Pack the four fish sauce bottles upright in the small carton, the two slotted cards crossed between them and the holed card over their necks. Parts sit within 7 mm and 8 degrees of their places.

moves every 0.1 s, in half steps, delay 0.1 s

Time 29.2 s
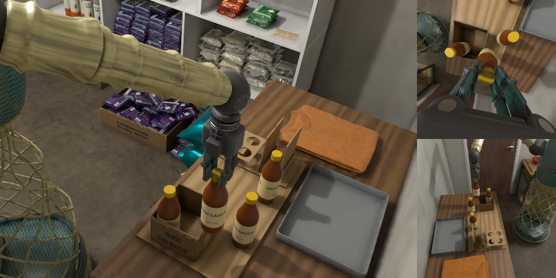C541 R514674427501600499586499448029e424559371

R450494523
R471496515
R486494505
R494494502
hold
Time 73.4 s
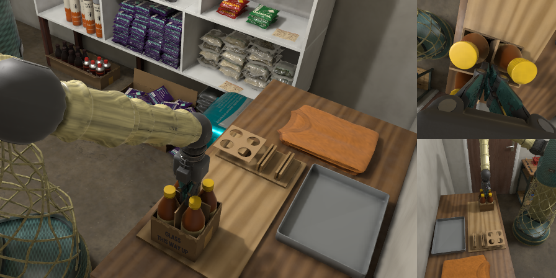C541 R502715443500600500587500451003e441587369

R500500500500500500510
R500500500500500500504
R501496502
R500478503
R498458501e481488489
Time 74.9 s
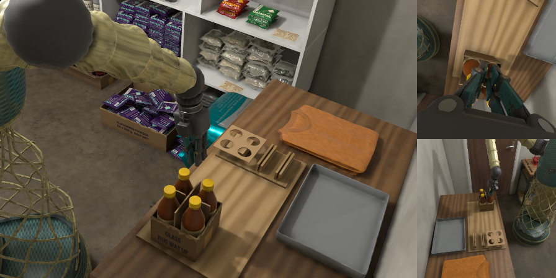C541 R508699468524596484583472453010e455566398

R516530591483500468500e574498643
R516530591483500468500e570510648
R516530591483500468500e563520651
R516530591483500468500e555530654
R516530591483500468500e546538656
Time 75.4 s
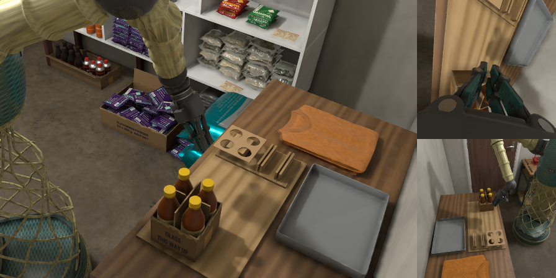C541 R513707493550580469570441460010e474569440

R516528591483500468500e536544659
R515530589483500468500e526550659
R515528589483500468500e517558653
R515530589483502468500e509566650
R516532586480502467500e499574647
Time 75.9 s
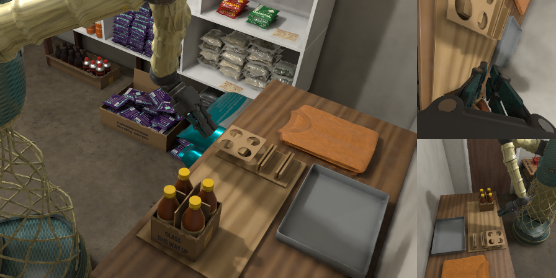C541 R518715517571556457548417472010e481584482

R517534585480500467500e491584640
R516538583483500468500e484590631
R514546580483500468500e478598623
R513552576481500469500e472606612
R512564569483500471500e470620596
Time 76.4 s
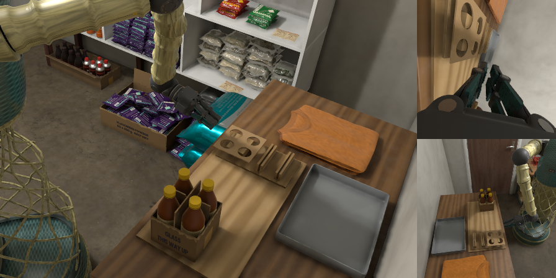C541 R522727541583524449520403487010e476609517

R509572558485500474500e468622580
R506572538491500484500
R506564521495498494500
R505544506
R503522498e502522496
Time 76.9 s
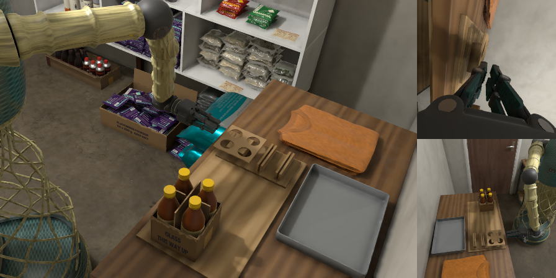C541 R524745553585505447504400497010e470634531

R502508496
R500504497500500500500
hold
hold
hold
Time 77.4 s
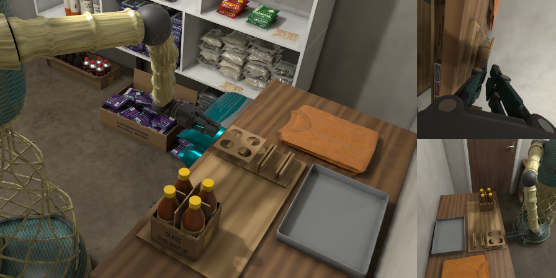C541 R524747553585505448504400497010e470636531

hold
hold
hold
R499500498
hold
hold
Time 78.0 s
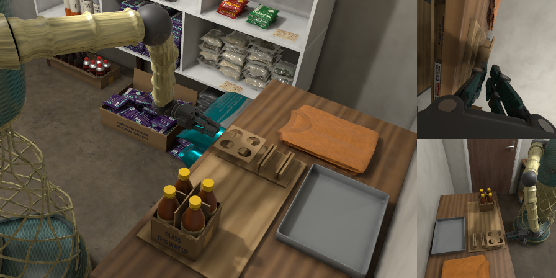C541 R524747553585505447504400497010e470636530

hold
R511500494500500500518
R522500486
R528502481
R528502484498498501500
R523500487
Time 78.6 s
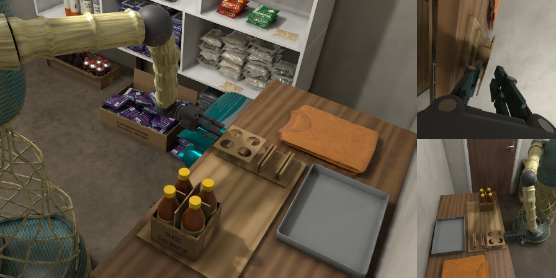C541 R529747549585505447504400497028e471636528

R518500491
R511500494
hold
hold
hold
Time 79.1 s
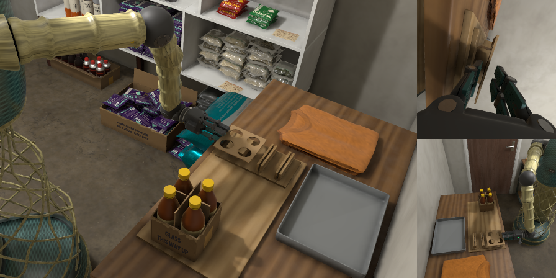C541 R533747548585505448504400498028e472635528

hold
R500500500500500500472
hold
hold
hold
hold
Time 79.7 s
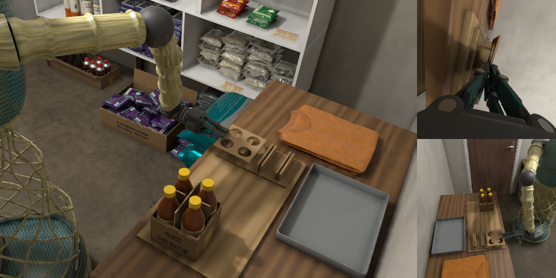C541 R533747548585505448504400498003e472635528

hold
R500496500
R500480500e505486494
R500460500e507462490
R499434496
R495414494e504416489
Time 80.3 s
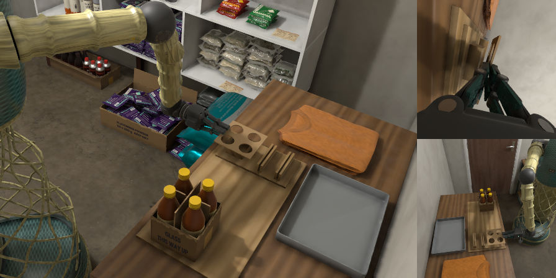C541 R533739547586505449505400498003e473627526

R493400488e505406481
R490400480500500497500e501404479
R486404468e499406476
R479410456e499408468
R473420442498500497500e499416463
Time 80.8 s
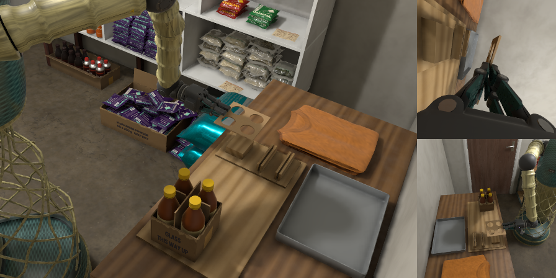C541 R529713540586505449504400497003e473601519

R467432430
R462448421
R460464415e488444481
R458480409e483456501
R454490407498500497500e494472489
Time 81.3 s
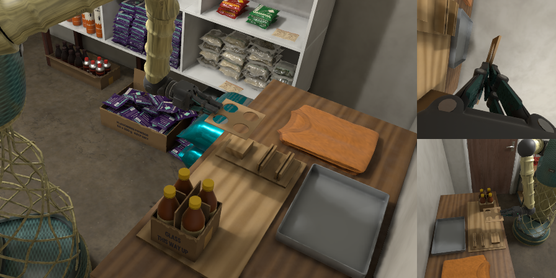C541 R518700518587503450503400498003e471583512

R454496407
R456500406e496488495
R456500406e487488515
R452500408499500498500e497496502
R454498410e509506483
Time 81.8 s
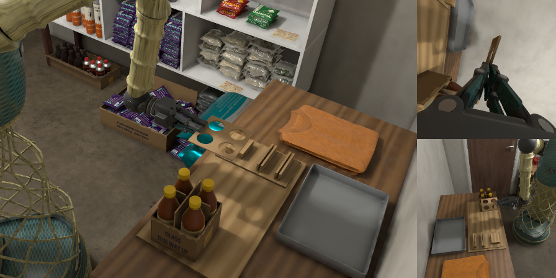C541 R505699493587502451501400499003e470579511

R457500404499502498500e514510479
R457504404e499516516
R454504407499500498500e502522516
R452500411
R455504411499500498500e514536499
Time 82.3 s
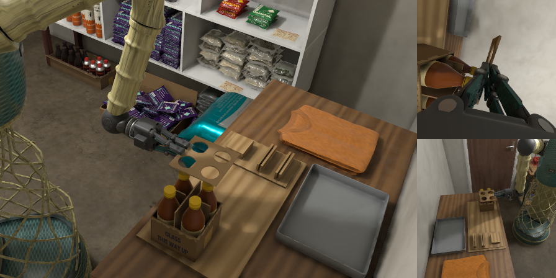C541 R493700467588501452501400500003e473584509

R462510418e505544526
R470510437e507544515
R482508466499502498500
R491506484
R497506492
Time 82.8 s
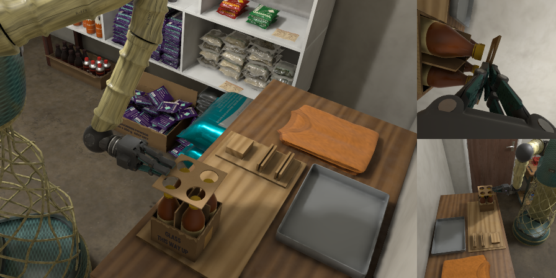C541 R486702453588499452500400500003e475593511

hold
hold
hold
hold
hold
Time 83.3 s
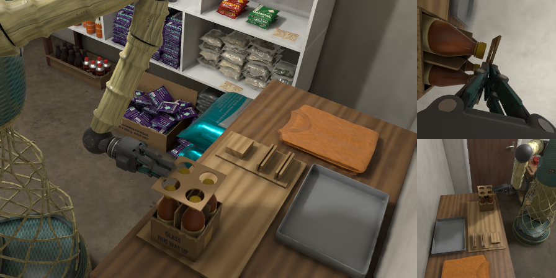C541 R486702452588500452500400500003e475594511

R500514500
R498528501
R498538501501500502500
R498542501
R500536500
